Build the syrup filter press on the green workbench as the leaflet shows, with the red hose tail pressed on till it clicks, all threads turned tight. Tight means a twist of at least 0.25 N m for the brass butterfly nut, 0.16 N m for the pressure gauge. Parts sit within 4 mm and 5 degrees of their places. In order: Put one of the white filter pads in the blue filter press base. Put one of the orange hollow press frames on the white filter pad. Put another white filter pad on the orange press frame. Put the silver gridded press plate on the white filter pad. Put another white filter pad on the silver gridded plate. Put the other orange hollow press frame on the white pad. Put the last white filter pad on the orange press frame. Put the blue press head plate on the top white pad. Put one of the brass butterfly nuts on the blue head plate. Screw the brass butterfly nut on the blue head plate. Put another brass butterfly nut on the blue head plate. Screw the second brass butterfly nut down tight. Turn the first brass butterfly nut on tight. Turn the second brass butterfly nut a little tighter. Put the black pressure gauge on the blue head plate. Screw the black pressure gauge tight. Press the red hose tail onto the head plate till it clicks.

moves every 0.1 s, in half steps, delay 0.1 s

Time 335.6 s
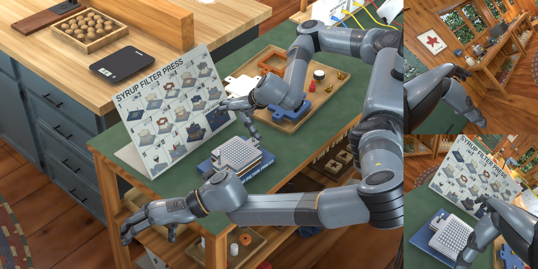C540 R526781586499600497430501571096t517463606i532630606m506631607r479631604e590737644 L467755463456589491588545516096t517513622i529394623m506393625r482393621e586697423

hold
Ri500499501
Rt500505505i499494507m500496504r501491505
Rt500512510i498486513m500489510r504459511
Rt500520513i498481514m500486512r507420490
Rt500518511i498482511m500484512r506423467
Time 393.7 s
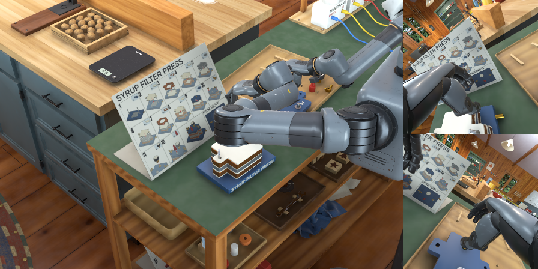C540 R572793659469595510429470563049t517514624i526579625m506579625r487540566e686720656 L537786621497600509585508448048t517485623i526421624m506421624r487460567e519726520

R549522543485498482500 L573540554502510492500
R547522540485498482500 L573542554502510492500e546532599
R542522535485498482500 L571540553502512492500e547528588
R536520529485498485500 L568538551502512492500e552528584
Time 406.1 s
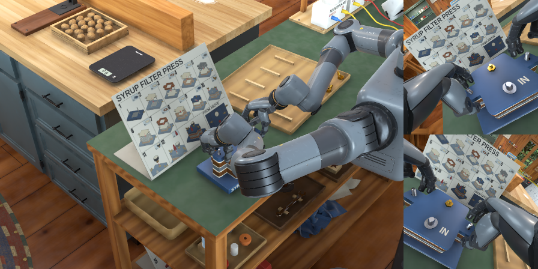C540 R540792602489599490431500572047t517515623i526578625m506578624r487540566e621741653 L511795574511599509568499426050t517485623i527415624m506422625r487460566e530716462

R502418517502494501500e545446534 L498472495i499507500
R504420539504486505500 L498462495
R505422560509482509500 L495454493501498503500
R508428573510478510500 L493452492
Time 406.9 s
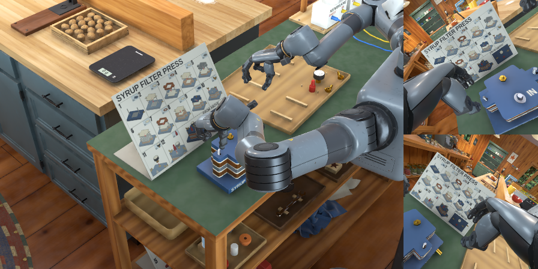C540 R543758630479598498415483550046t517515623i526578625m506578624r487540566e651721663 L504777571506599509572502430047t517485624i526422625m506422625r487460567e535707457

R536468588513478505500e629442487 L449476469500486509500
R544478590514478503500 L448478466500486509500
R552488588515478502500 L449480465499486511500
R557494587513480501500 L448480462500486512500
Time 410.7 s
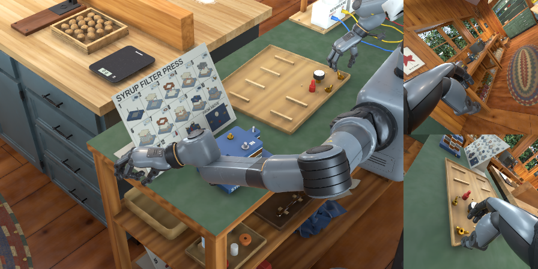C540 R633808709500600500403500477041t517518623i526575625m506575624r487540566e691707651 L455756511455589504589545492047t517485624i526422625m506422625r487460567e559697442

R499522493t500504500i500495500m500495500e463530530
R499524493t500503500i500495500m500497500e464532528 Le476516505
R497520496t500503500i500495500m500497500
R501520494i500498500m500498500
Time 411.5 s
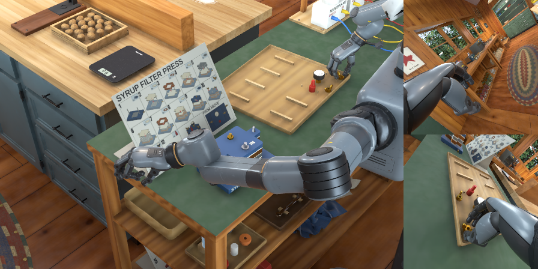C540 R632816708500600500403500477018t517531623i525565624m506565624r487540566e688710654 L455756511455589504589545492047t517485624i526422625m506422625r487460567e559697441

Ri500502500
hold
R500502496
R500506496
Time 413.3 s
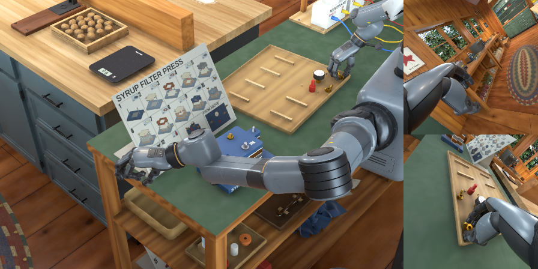C540 R632817708500600500403500477017t517531623i525564624m506564624r487540566e688710654 L455756511455589503589545492047t517485624i526422625m506422625r487460567e560697441

Rt501513497i499493499m500493498
Rr500500497
Rt501506498i500496499m500497499r500500497
Rt501507498i500496499m500496499r500500497
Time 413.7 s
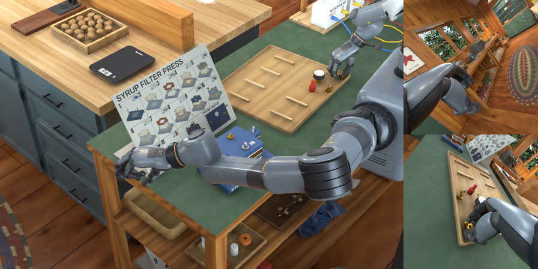C540 R632817708500600500403500477011t517535622i525562624m506562624r487540562e688710654 L455756511455589503589545492047t517485624i526422625m506422625r487460567e560697441

Rt501508498i500495499r500500497
Rr500500497
Rt501509498
Rt501510497i500495498m500495498r500501498
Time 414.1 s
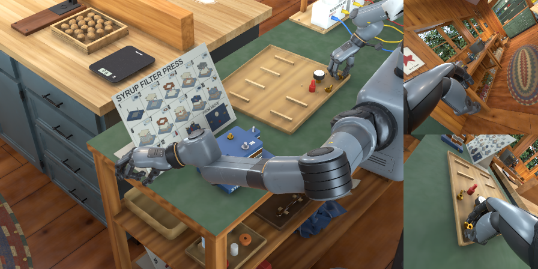C540 R632817708500600500403500477010t517535623i525562624m506561624r487540559e688710654 L455756511455589503589545492047t517485624i526422625m506422625r487460567e560697441

Rr500498500
Rr500498500
hold
Rr500499500
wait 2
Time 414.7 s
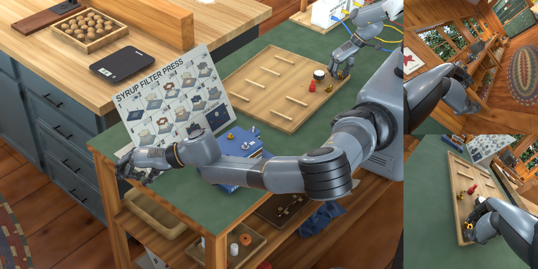C540 R632817708500600500403500477010t517535623i525562624m506561624r487538559e688710654 L455756511455589503589545492047t517485624i526422625m506422625r487460567e560697441

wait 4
R500494496
R500488496
R500484496
R500480496
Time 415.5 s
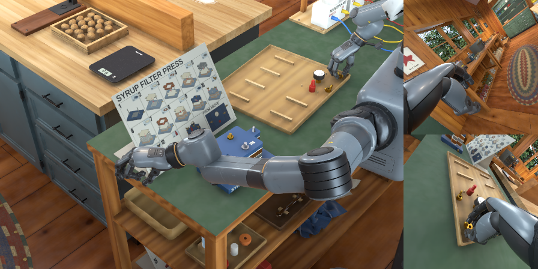C540 R632815708500600500403500477010t517535623i525562624m506561624r487538559e688709654 L455756511455589503589545492047t517485624i526422625m506422625r487460567e560697441

R500470496
R496460491
R482448474500496500500
R466442458500494500500
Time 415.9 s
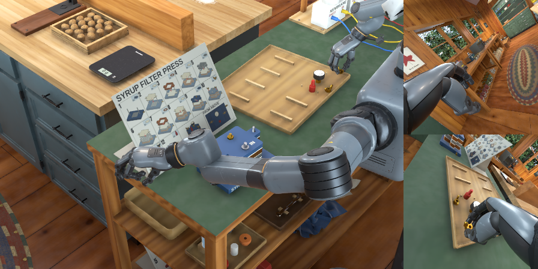C540 R631807706500600500403500476010t517535623i525562624m506561624r487538559e692705651 L455756511455589503589545492047t517485624i526422625m506422625r487460567e560697441

R449450440501492498500
R436462426501490498500
R433468424500490500500
R433470424500490500500
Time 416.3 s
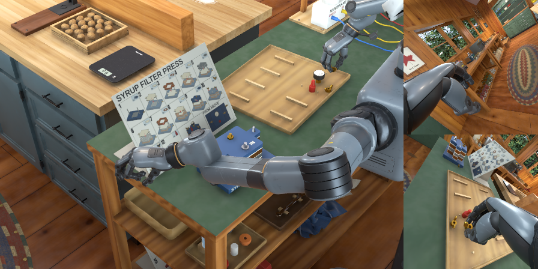C540 R618798692500600500405500469010t517535623i525562624m506561624r487538559e695701647 L455756511455589503589545492047t517485624i526422625m506422625r487460567e560697441

R433472424500490500500
R433472424499490502500
R432474421499490502500
R430476420500490500500
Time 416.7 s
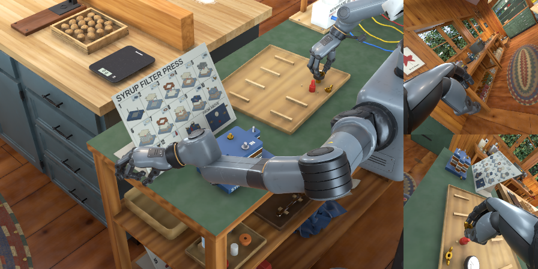C540 R601791674500600500408500461010t517535623i525562624m506561624r487538559e694701647 L455756511455589503589545492047t517485624i526422625m506422625r487460567e560697441

R432478421500490500500
R430478420500490500500
R430480420500490500500
R430482420500490500500
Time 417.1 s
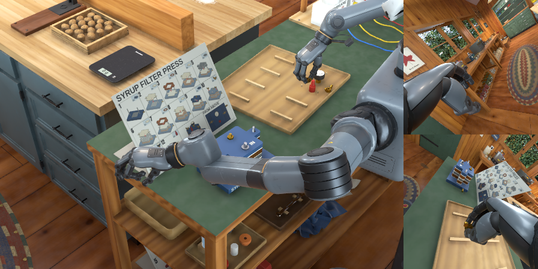C540 R588787659500600500411500454010t517535623i525562624m506561624r487538559e689704652 L455756511455589503589545492047t517485624i526422625m506422625r487460567e560697441

R430484420500490500500e445518533
R430484420500490500500
R428486419500490500500
R430490420500490500500
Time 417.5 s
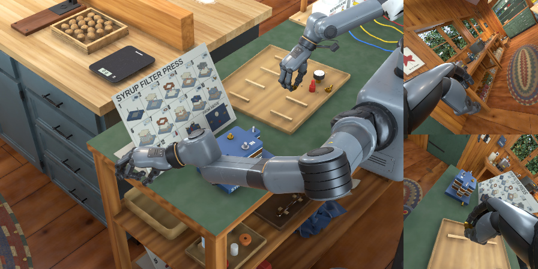C540 R572783642500600500415500448010t517535623i525562624m506561624r487538559e676707658 L455756511455589503589545492047t517485624i526422625m506422625r487460567e560697441

R430490420500490500500
R430490420502490501500
R431492418502490501500e420516513
R429494417499490502500e418514507
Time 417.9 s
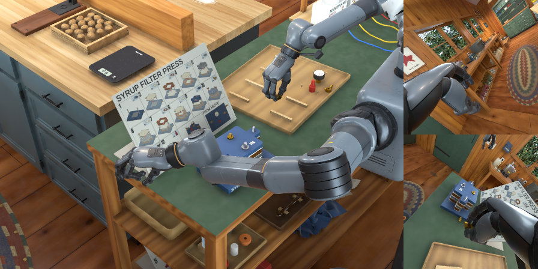C540 R555780623501600500420501440010t517535623i525562624m506561624r487538559e657711662 L455756511455589503589545492047t517485624i526422625m506422625r487460567e560697441

R431496418499490502500e419516501
R431498418502490501500
R431500418500490500500
R430502420499490502500
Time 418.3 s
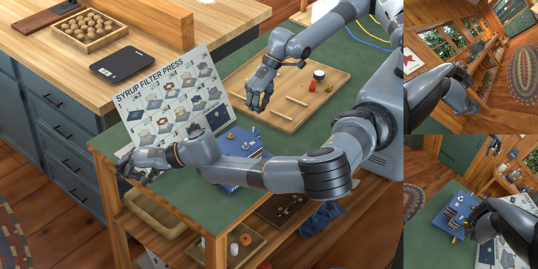C540 R539779605501600500425501434010t517535623i525562624m506561624r487538559e636715661 L455756511455589503589545492047t517485624i526422625m506422625r487460567e560697441

R430504420501490503500e426514477
R430506420501490503500
R430508420499490502500
R430508420499490502500
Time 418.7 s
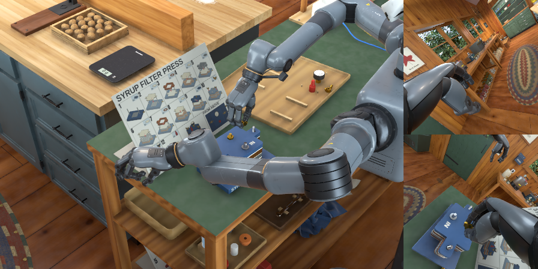C540 R525780590501600500430501429010t517535623i525562624m506561624r487538559e615718652 L455756511455589503589545492047t517485624i526422625m506422625r487460567e560698441

R434510425499490502500
R441510433499492502500e449518460
R456508451499494502500e467510473
R472504468501496503500
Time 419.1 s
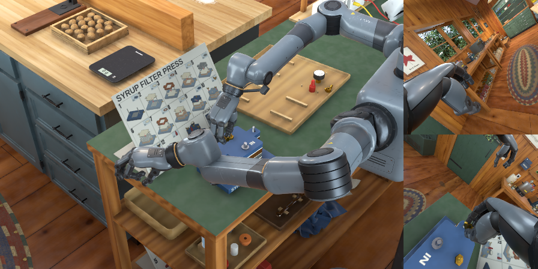C540 R513782576501600500435501424010t517535623i525562624m506561624r487538559e600720640 L455756511455589503589545492047t517485624i526422625m506422625r487460567e560697441

R488502484
hold
hold
R501502498500500500500
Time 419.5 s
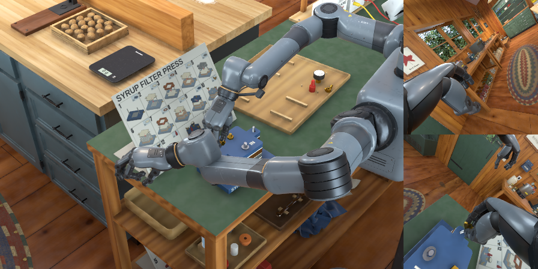C540 R511782575500600500435500424010t517535623i525562624m506561624r487538559e599720638 L455756511455589503589545492047t517485624i526422625m506422625r487460567e559697441

hold
R500504496
R500510496
R501518498499500502500
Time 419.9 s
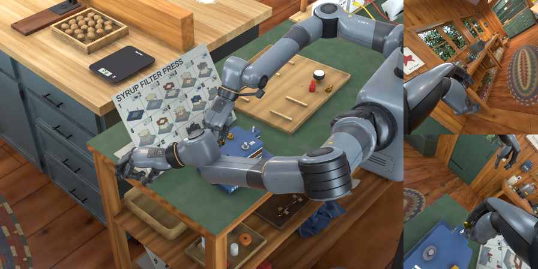C540 R511783575500600500435500424010t517535623i525562624m506561624r487538559e599721638 L455756511455589503589545492047t517485624i526422625m506422625r487460567e559697441

R501522498
R501520498501500503500
hold
hold
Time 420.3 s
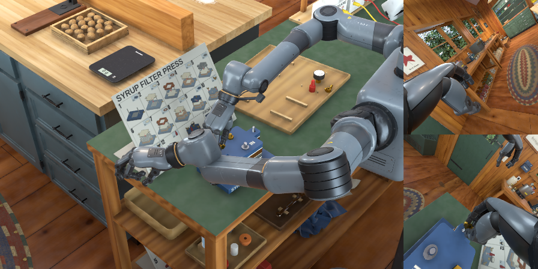C540 R511787575498600500435499424010t517535623i525562624m506561624r487538559e599723639 L455756511455589503589545492047t517485624i526422625m506422625r487460567e560697441

R500502496
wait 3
R502502497
R503504495
hold
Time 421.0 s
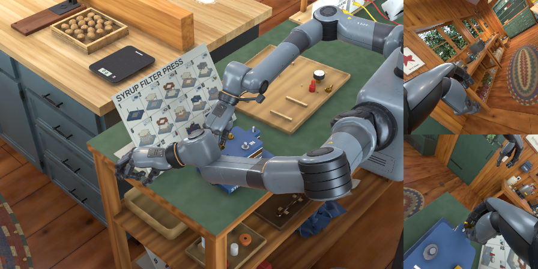C540 R511787575498600500435499424010t517535623i525562624m506561624r487538559e599723639 L455756511455589503589545492047t517485624i526422625m506422625r487460567e560697441

R500502496
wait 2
R502502497
R502506497
R502508497
R502510497
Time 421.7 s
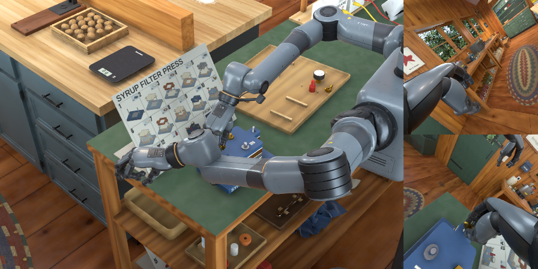C540 R511787575498600500435499424010t517535623i525562624m506561624r487538559e599724639 L455756511455589503589545492047t517485624i526422625m506422625r487460567e560697441

R502510497
R500510496
R500510496
R502510497
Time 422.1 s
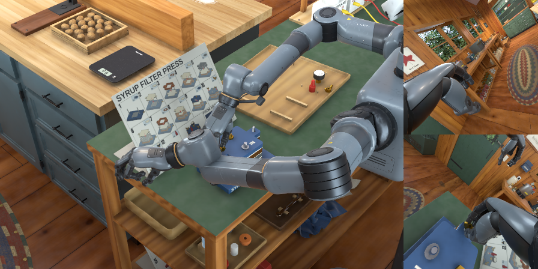C540 R511789575498600500435499424010t517535623i525562624m506561624r487538559e599725638 L455756511455589503589545492047t517485624i526422625m506422625r487460567e560697441

R502510497
R500510496
R502500497 L503504495500500500500
hold
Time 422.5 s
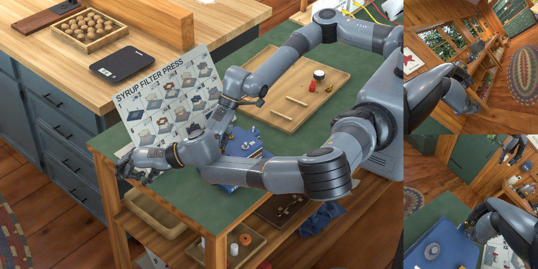C540 R511791575498600500435499424010t517535622i525562624m506561624r487538559e599725638 L455756511456589503589545492047t517485624i526422625m506422625r487460567e560697441

hold
hold
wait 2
R503502495500532500500e525508525
R504502493500562500500e534538530
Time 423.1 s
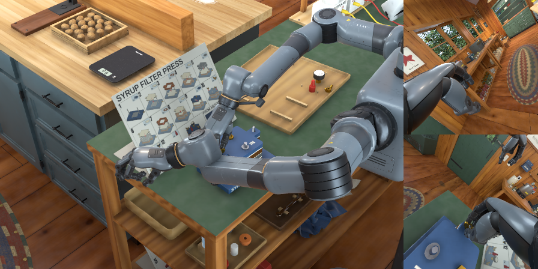C540 R511790575498600500428499431010t517535622i525562624m506562624r487538559e600725639 L455756511456590503589544492047t517485624i526422625m506422625r487460567e560697441

R504502493500566500500e535568524
R501502494500542500500e524554514
R501502494500516500500
hold
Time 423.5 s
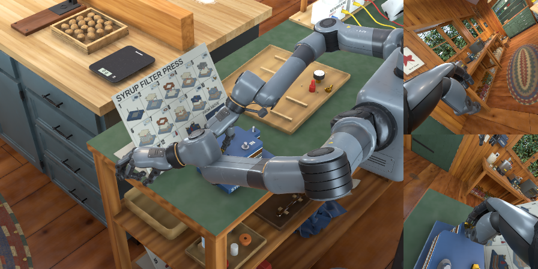C540 R511790575498600500410499457010t516535622i525562624m506562624r487538559e602736640 L455756511456590503589544492047t517485624i526422625m506422625r487460567e560697441

hold
Rt501507498i500496499m500496498
Rt500502500i500499500m500499500
Rt500499500i500501500m500501500
Rt500499500i500501500m500501500
R502502497t500498500i500502500m500502500
Rt500498500i500503500m500502500
Rt500493500i501506500m500506500r500500501
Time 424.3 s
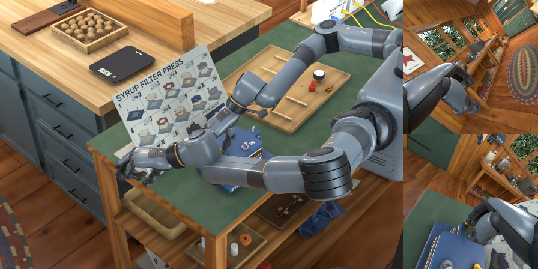C540 R511790575498600500410499457015t516533623i525564624m506565624r487538559e602736640 L455756511456590503589544492047t517485624i526422625m506422625r487460567e560697441

Rt501487501i501512501m500513500r500501504
Rt501487501i501510501m500511500r500501505
Rm500506500r500501505
Rt500495500i500502500r500501504
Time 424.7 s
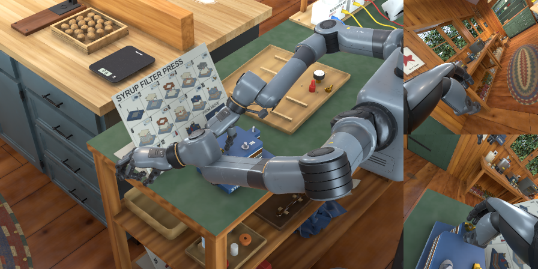C540 R512790575498600500410499457038t517521624i526575625m506576625r487539563e602736640 L455756511456590503589544492047t517485624i526422625m506422625r487460567e560697441

Rr500501503
hold
hold
R498500495
R490492492
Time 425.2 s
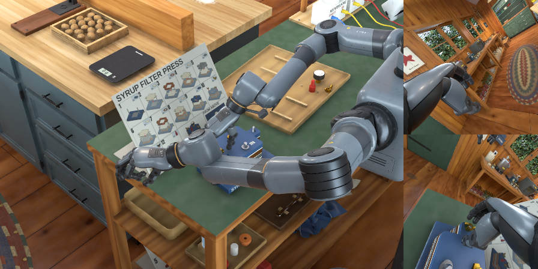C540 R511790574498600500410499457042t517518624i526576625m506576624r487540567e602736640 L455756511456590503589544492047t517485624i526422625m506422625r487460567e560697441

R482484488
R485490478
R494498469
R492502466
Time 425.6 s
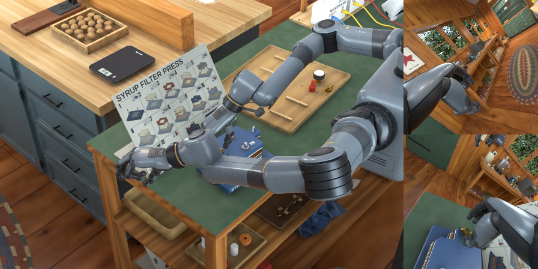C540 R509788571499600500410499457042t517518624i526576625m506576624r487540567e599735636 L455756511456590503589544492047t517485624i526422625m506422625r487460567e560697441

R484502471
R476502477
R468502484t502503500
R466502495t502505500
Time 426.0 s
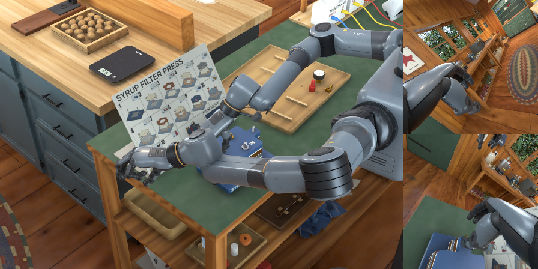C540 R505788567499600500410499457046t516513624i526576625m506576624r487540567e595735631 L456756511456590503589544492047t517485624i526422625m506422625r487460567e560697441

R468504508t501506500
R478504520t500507500
R486502529t499506499
R495502534t498504499e523494533
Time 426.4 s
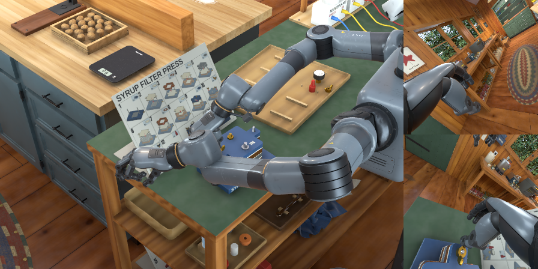C540 R499788569499600500410499457042t519518624i526576625m506576624r487540567e594734630 L455756510456590503589544492047t517485624i526422625m506422625r487460567e560697441

R507504533t497502499e529496539
R518504529t496499500e533496543
R528506524t496497500
R533506514t496494501
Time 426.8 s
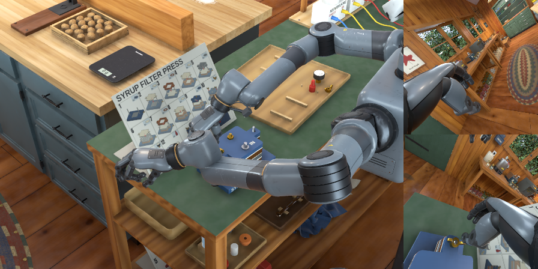C540 R501788574498600500410498457035t518524623i526576625m506576624r487540567e598733635 L455756510456590503589544492047t517485624i526422625m506422625r487460567e559698441

R536506502t496492501
R532506488t498490501
R528506479t499489501
R517506469t502490501
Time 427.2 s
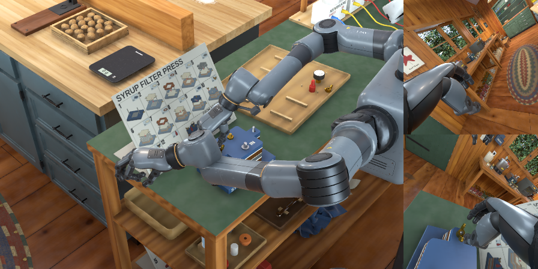C540 R508788574498600500410498457041t513518623i526576625m506576624r487540567e601734639 L455756511456590503589544491047t517485624i526422625m506422625r487460567e558698441

R505504462
R493502459t504497501
R484502459t504500500
R475502463t505503500
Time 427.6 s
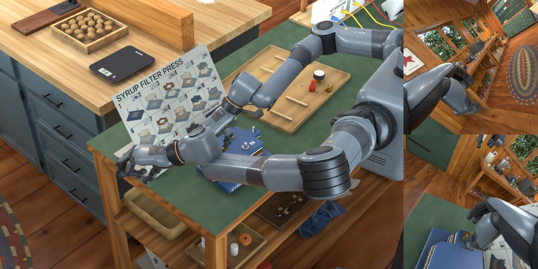C540 R507788570499600500410499457049t514510624i526576625m506576624r487540567e597735634 L455756513456590503589544491047t517485624i526422625m506422625r487460567e559697441

R470502476t505506500 L499504486
R468502496t504509500
R472502514t502510500
R480502528t500510499 L498504503
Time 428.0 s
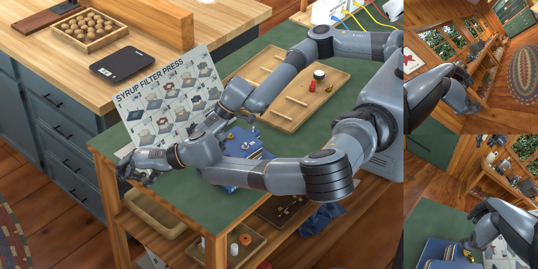C540 R501788566499600500410499457048t519512624i526576625m506576624r487540567e594734629 L456756510456590503589544492047t517485624i526422625m506422625r487460567e560697441

R488504534t499509499
R500504537t497507499
R512504536
R522504530t495500500e530496537
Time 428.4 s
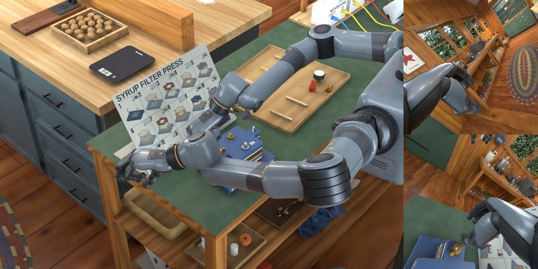C540 R499788572498600500410499457036t521523623i526576625m506576624r487540567e596734633 L455756509456590504589545492047t517485624i526422625m506422625r487460567e558698441

R529506523t495497501e529496534
R534506512t496494501e526498531
R535506503t496491501e521502523
R530508491t498488501e513498514
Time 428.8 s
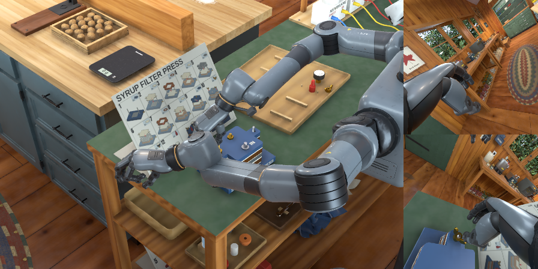C540 R505788574498600500410498457032t516528622i526576625m506576624r487540567e601734639 L455757510456590504589544492047t517485624i526422625m506422625r487460567e557698442

R524508481t498486501e504500505
R518508471t499483502 L503500499
R510508465t501480502
R496508466t502480502
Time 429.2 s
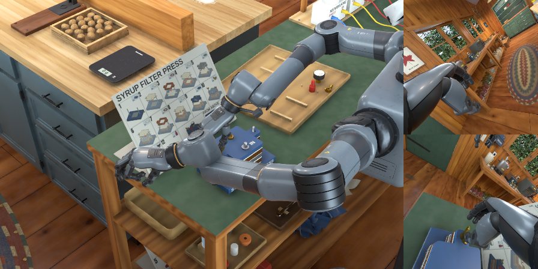C540 R508788571498600500410498457034t514525622i526576625m506576624r487540567e600735638 L455756511456590503589544491047t517485624i526422625m506422625r487460567e557698442

R485508469t503481501
R474502477t502499500
R469500485t501507500
R471500495t500510500
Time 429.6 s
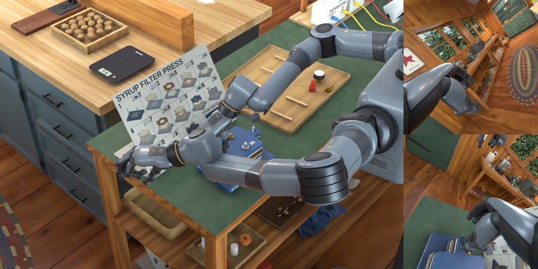C540 R503789568499600500410499457052t518507624i526576625m506576624r487540567e595735631 L455756512456590503589545491047t517485624i526422625m506422625r487460567e558698441

R474500506t499512499
R478500515t495516499
R481502526t494519499
R489502537t493522498
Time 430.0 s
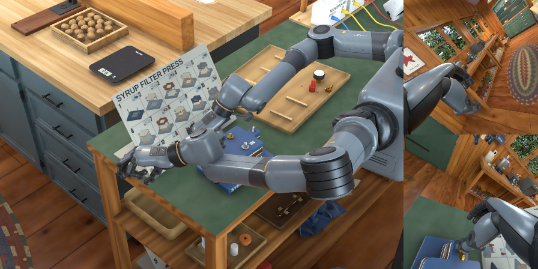C540 R501789569499600499409499458056t527503624i526576625m506576624r487540567e594735630 L456756510455589503589545492047t517485624i526422625m506422625r487460567e560697441

R501502544502502501500t490525498
R511502543t487526497
R516502541501502503500t485524497e532492541
R519504536t485521496
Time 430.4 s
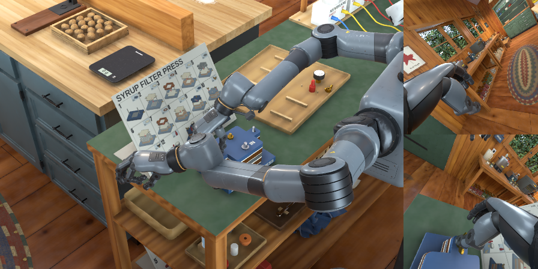C540 R504788571499600500408499460044t527515624i526576625m506576624r487540567e599735637 L456756507455589504589545492047t517485624i526422625m506422625r487460567e557698442

R520504530500502500500t485517496 L497502526
R517504511501504498500t484511497
R508502490t484507497
R500504470503502499500t490500499
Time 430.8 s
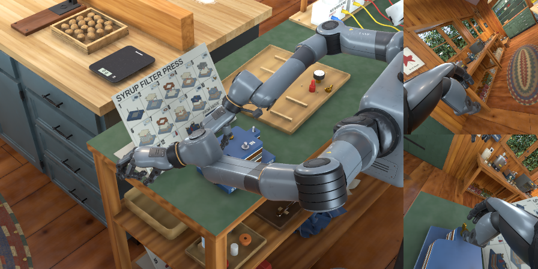C540 R509789574499600499407499463029t515531621i526576625m506576624r487540567e601736639 L456756512455589503589545491047t517485624i526422625m506422625r487460567e556699442

R494502465t493497499 L498504483
R493502471502502501500t496496500
R496502477502500501500t498497500 L500506479
Rt500497501
